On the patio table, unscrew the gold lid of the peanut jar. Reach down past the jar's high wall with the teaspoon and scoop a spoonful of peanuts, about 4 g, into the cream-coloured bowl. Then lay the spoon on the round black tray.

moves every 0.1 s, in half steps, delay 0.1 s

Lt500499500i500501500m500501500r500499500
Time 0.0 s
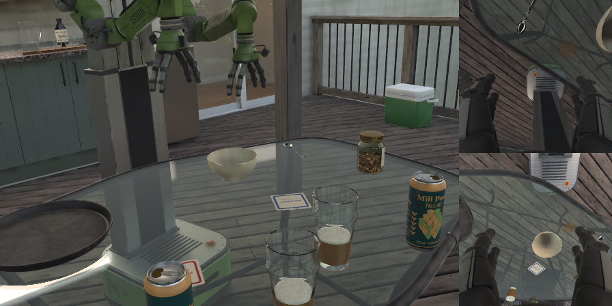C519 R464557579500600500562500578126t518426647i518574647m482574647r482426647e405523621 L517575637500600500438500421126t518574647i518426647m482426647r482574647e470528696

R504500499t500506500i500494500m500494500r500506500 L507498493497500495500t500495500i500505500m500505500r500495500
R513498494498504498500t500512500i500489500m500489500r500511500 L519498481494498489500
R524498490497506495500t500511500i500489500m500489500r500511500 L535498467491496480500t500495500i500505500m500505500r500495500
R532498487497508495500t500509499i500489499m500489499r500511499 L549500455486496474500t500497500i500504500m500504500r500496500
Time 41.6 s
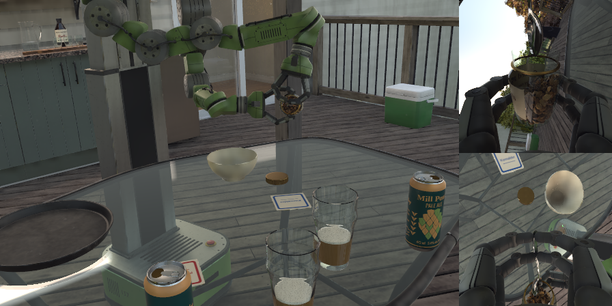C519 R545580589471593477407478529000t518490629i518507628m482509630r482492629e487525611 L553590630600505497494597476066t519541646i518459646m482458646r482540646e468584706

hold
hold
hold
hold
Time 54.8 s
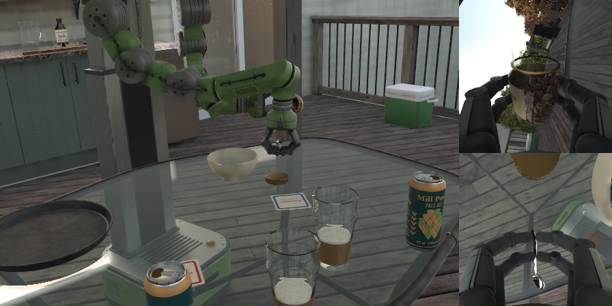C519 R539617587495600508401494513004t518488629i518508629m482509630r482491631e468562602 L553590630600505497495597476066t519541646i518459646m482458646r482540646e468584706

hold
R498498500
hold
R498496498498502500500i500499500m500497499r500504498
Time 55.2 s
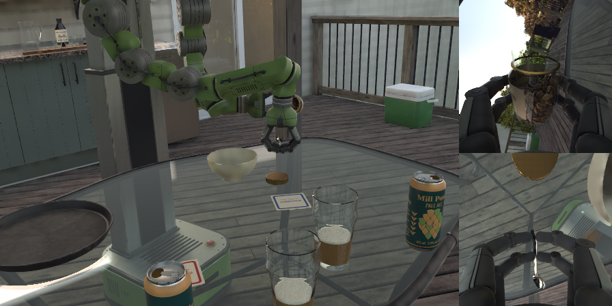C519 R539616587494600508401493513004t518488629i518508629m482509630r482491631e468562602 L553590630600505497494597476066t519541646i518459646m482458646r482540646e468584706

R499490496496502499500i500500501m500498499r500503498
R499484496492502499500t500501499
R499484496492500499500m500498499
R499484494492500499500i500500499
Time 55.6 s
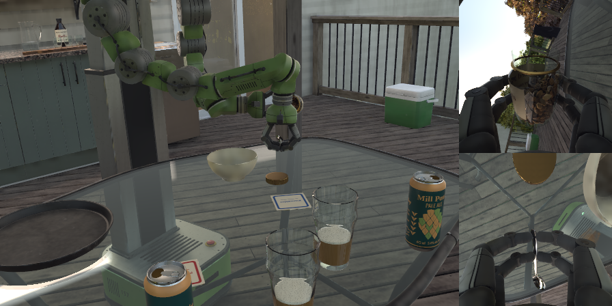C519 R539614586495600503401494514004t518489629i518508630m482509631r482491631e468561603 L553590630600505497495597476066t519541646i518459646m482458646r482540646e468584706

R501482492492502499500t500499501i500499499m500497498
R499484494490502498500
R499484494490502498500
R498488498
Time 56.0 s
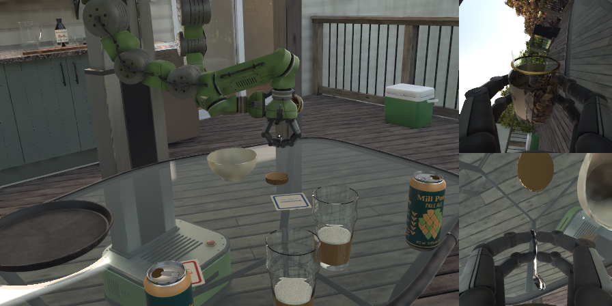C519 R539611584496600497401496516004t518488629i518508629m482509630r482491631e468561604 L553590630600505497494597476066t519541646i518459646m482458646r482540646e468584706

R498494500498500500500
R498498500
Rm500498499
hold
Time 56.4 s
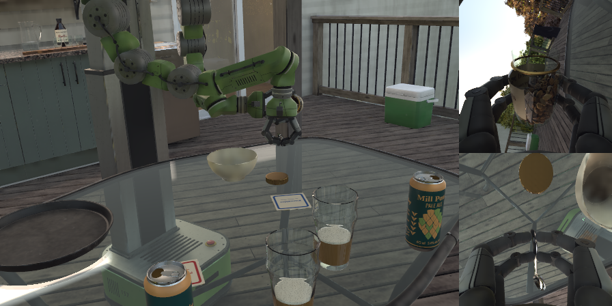C519 R539610584496600496401496516004t518488629i518508629m482509630r482491631e468560604 L553590630600505497494597476066t519541646i518459646m482458646r482540646e468584706

R498492500498500498500
R502480500495498491500r500502498
R506464499490496484500
R510452498487494478500t500501499
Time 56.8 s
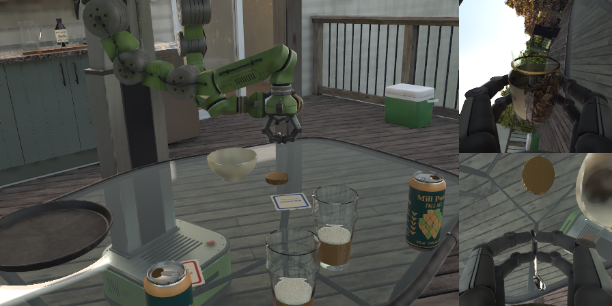C519 R541606584502600492401503514004t518488629i518508629m482509630r482491630e466561605 L553590630600505497494597476066t519541646i518459646m482458646r482540646e468584706

R512444498486492476500i500501500
R513440496486492474500
R513440496486492474500
R513442496484490473500t500499501m500497499
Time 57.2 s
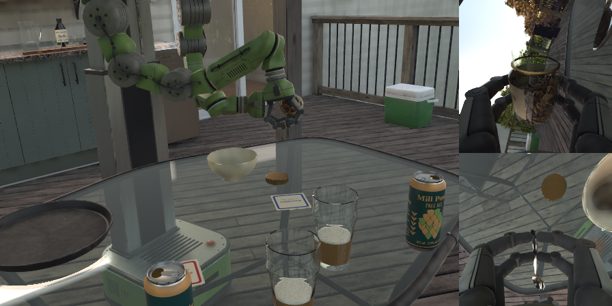C519 R544594582522596482403523507004t518488629i518509629m482509630r482491630e461564607 L553590630600505497495597476066t519541646i518459646m482458646r482540646e468584706

R514442498484490471500i500499500
R514442500486490472500
R513450508488490476500
R513466522491490482500
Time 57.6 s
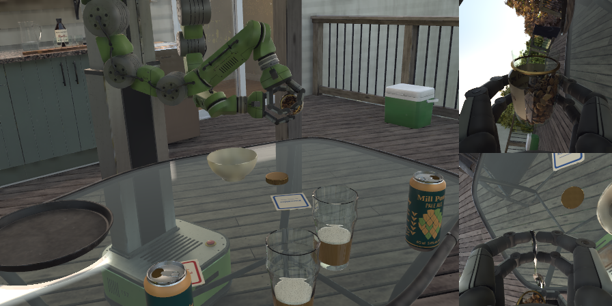C519 R548582583542587475410542496005t518487630i518508629m482508630r482490630e457567609 L553590630600505497495597476066t519541646i518459646m482458646r482540646e468584706

R509484532494494487500
R509494536495496491500
R504500529
R500500514
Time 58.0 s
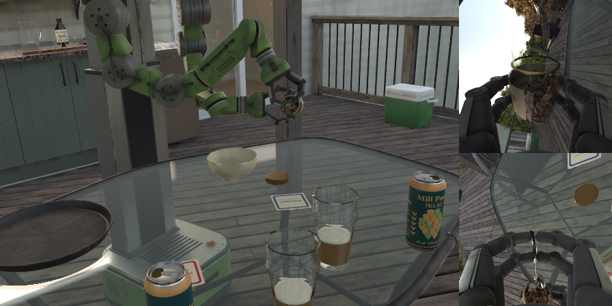C519 R551580589548583473413548491005t518487630i518508629m482508630r482490630e456569613 L553590630600505497495597476066t519541646i518459646m482458646r482540646e468584706

hold
hold
hold
R500506514498500500500t500501500m500497498r500504498
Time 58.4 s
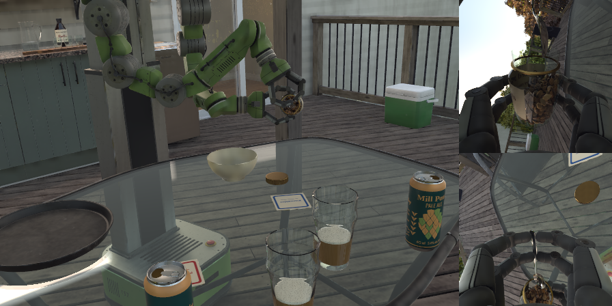C519 R551580590548583473413548492005t518487630i518508629m482508630r482490630e456569613 L553590630600505497494597476066t519541646i518459646m482458646r482540646e468584706

R502514527496498499500
R502516529i500499499m500496498
R502516525t500501499
R501516520502500498500
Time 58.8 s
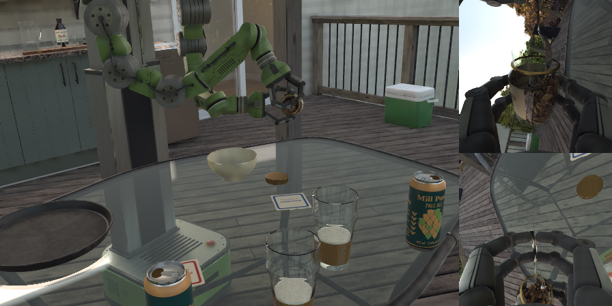C519 R552583595549583472413548490004t518488630i518507628m482507630r482491630e455570615 L553590630600505497494597476066t519541646i518459646m482458646r482540646e468584706

R501514518506500499500r500504498
R502514516506500499500m500498499
R502512516506500499500
R502510516506500501500
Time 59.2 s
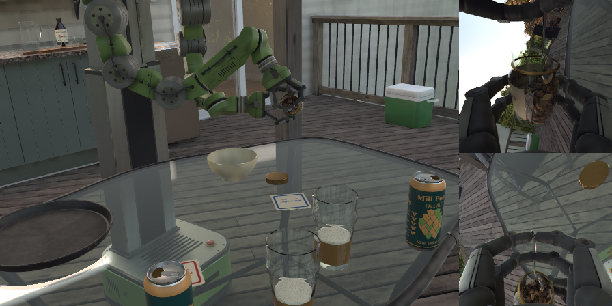C519 R553587599549584475413549492003t518489629i518507628m482507629r482491630e454572616 L553590630600505497494597476066t519541646i518459646m482458646r482540646e468584706

R502508516508500501500
R500510516508500499500
R500510516508500499500
R500508514508498499500
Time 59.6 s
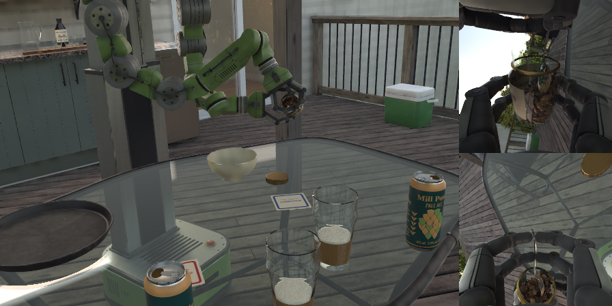C519 R553589602549585480413549495003t518489629i518507628m482507629r482491630e455572616 L553590630600505497494597476066t519541646i518459646m482458646r482540646e468584706

R502504512510498500500
R501498508512500500500
R499490504512500500500
R498484500510500500500
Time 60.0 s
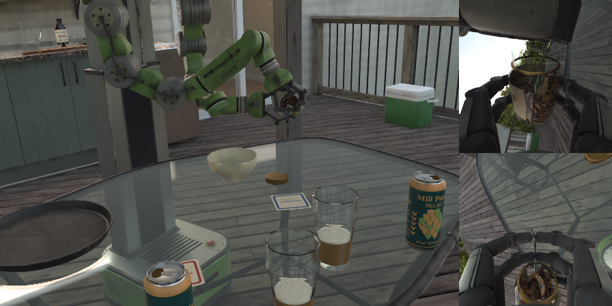C519 R554589605549586487413549498003t518489629i518507628m482507629r482492630e455572615 L553590630600505497494597476066t519541646i518459646m482458646r482540646e468584706

R497482495508500499500
R497482493506500499500
R495484491506500501500
R496486489506500501500
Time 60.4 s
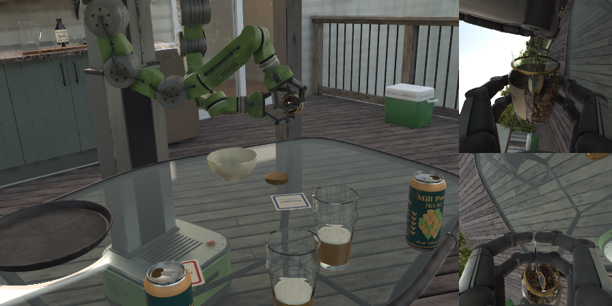C519 R554586603549587492413549501003t518489629i518507628m482507630r482492630e457570614 L553590630600505497495597476066t519541646i518459646m482458646r482540646e468584706

R496490487506500501500
R495496483508500499500
R493502477512500500500
R493506477514500500500
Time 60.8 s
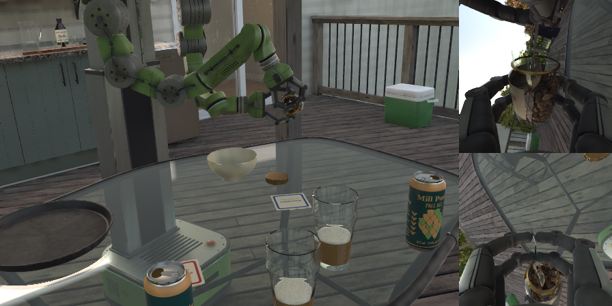C519 R553586600548587497413549504003t518489629i518507628m482507630r482492630e457570611 L553590630600505497494597476066t519541646i518459646m482458646r482540646e468584706

R493508481516500500500
R494514485520500499500
R494516487520500499500
R496516489520500499500
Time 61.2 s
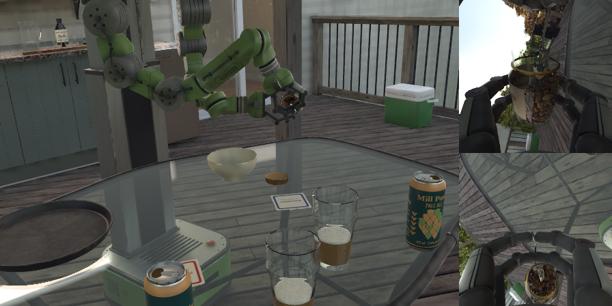C519 R552589596548587509413547511003t518489629i518507628m482507630r482493630e456571606 L553590630600505497494597476066t519541646i518459646m482458646r482540646e468584706

R495516491518500501500
R495512491514500500500
R497508495510500500500
hold
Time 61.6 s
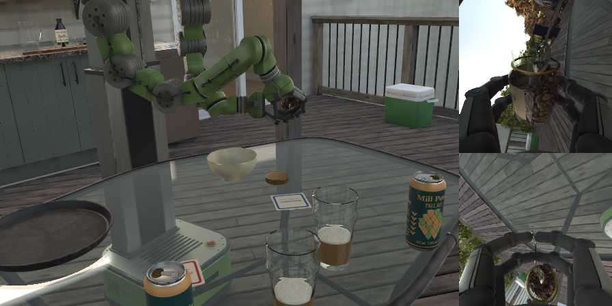C519 R552592595548586519413546516003t518489629i518507628m482507630r482493630e455571603 L553590630600505497494597476066t519541646i518459646m482458646r482540646e468584706

hold
hold
hold
hold
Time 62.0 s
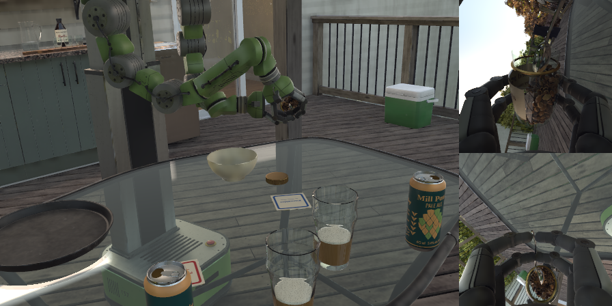C519 R552592595548585519413546516003t518489629i518507628m482507630r482493630e455571603 L553590630600505497495597476066t519541646i518459646m482458646r482540646e468584706

hold
hold
hold
hold
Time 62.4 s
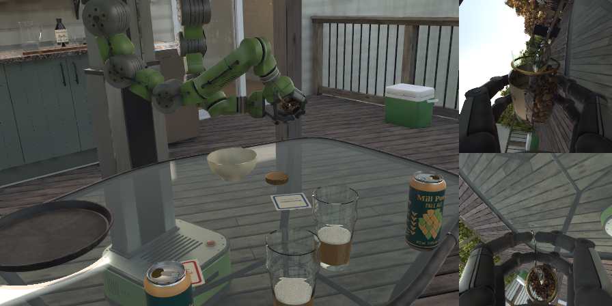C519 R552592595548585519413546516003t518489629i518507628m482507630r482493630e455571603 L553590630600505497495597476066t519541646i518459646m482458646r482540646e468584706

hold
hold
hold
hold
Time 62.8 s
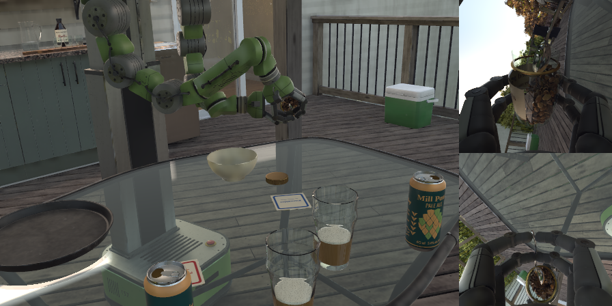C519 R552592595548585519413546516003t518489629i518507628m482507630r482493630e455571603 L553590630600505497495597476066t519541646i518459646m482458646r482540646e468584706

hold
hold
hold
hold
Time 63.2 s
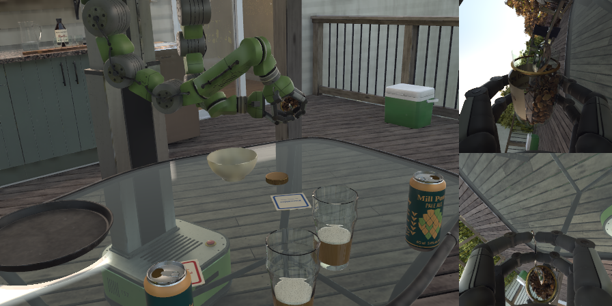C519 R552592595548585519413546516003t518489629i518507628m482507630r482493630e455571603 L553590630600505497495597476066t519541646i518459646m482458646r482540646e468584706

hold
hold
hold
hold
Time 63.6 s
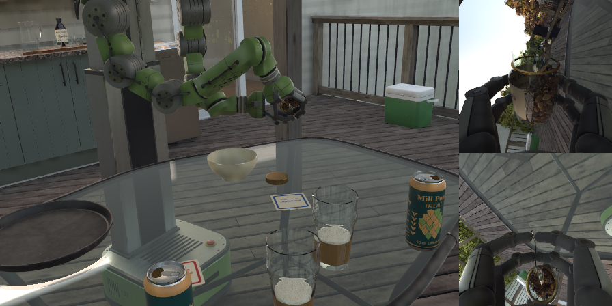C519 R552592595548585519413546516003t518489629i518507628m482507630r482493630e455571603 L553590630600505497495597476066t519541646i518459646m482458646r482540646e468584706

hold
hold
hold
hold
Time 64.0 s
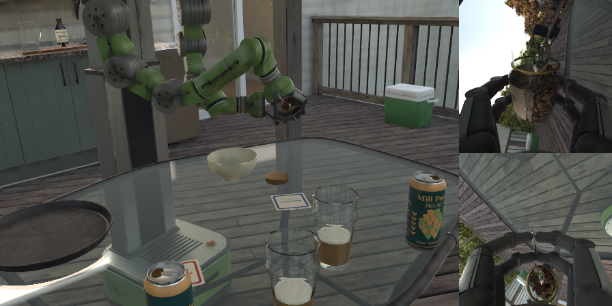C519 R552592595548585519413546516003t518489629i518507628m482507630r482493630e455571603 L553590630600505497495597476066t519541646i518459646m482458646r482540646e468584706

hold
hold
hold
hold
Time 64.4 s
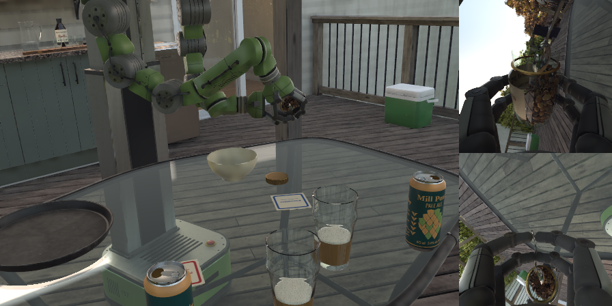C519 R552592595548585519413546516003t518489629i518507628m482507630r482493630e455571603 L553590630600505497495597476066t519541646i518459646m482458646r482540646e468584706

hold
hold
hold
hold
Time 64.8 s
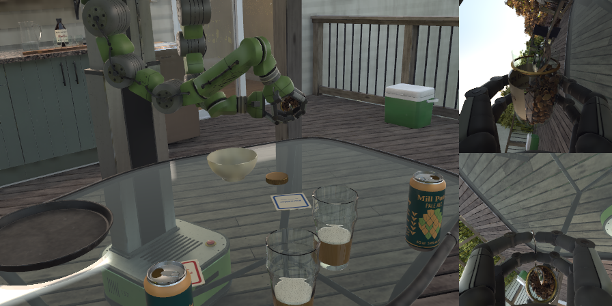C519 R552592595548585519413546516003t518489629i518507628m482507630r482493630e455571603 L553590630600505497495597476066t519541646i518459646m482458646r482540646e468584706

hold
hold
hold
hold
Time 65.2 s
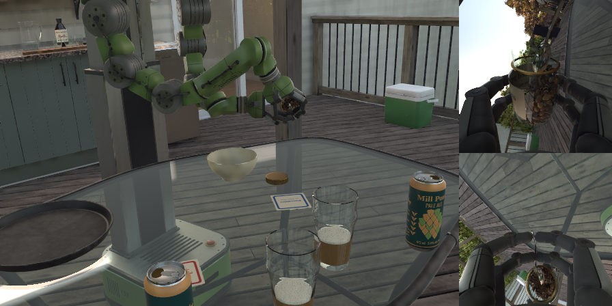C519 R552592595548585519413546516003t518489629i518507628m482507630r482493630e455571603 L553590630600505497495597476066t519541646i518459646m482458646r482540646e468584706

hold
hold
hold
hold
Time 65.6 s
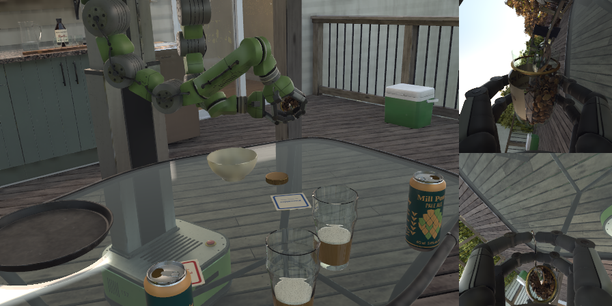C519 R552592595548585519413546516003t518489629i518507628m482507630r482493630e455571603 L553590630600505497495597476066t519541646i518459646m482458646r482540646e468584706

hold
hold
hold
hold
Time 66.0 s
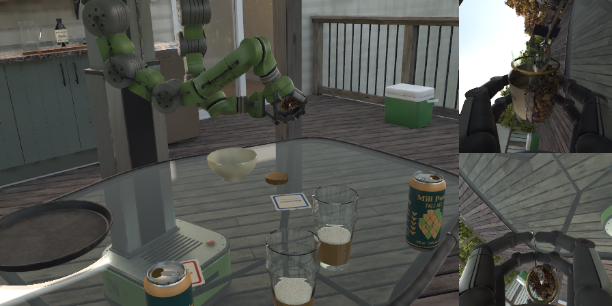C519 R552592595548585519413546516003t518489629i518507628m482507630r482493630e455571603 L553590630600505497495597476066t519541646i518459646m482458646r482540646e468584706

hold
hold
hold
hold
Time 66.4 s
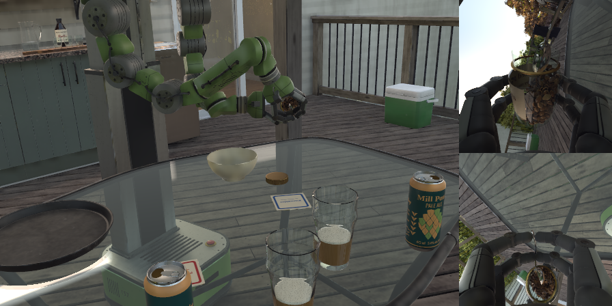C519 R552592595548585519413546516003t518489629i518507628m482507630r482493630e455571603 L553590630600505497495597476066t519541646i518459646m482458646r482540646e468584706

hold
hold
hold
hold
